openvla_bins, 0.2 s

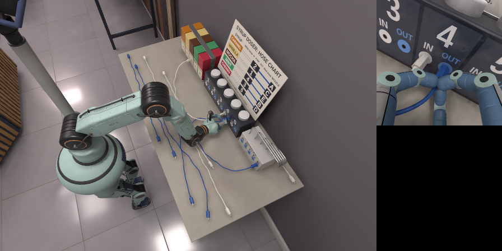R 197 -31 1206, 74 -36 57, 57 78 -25, 3, tips 0 -10 133, 4 3 130, -10 7 133. Base. Camera 1086, -1 -49 -87

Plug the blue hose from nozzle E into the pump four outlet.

128 128 128 128 128 128 0 128 125 129 131 130 129 125 130 129 128 128 128
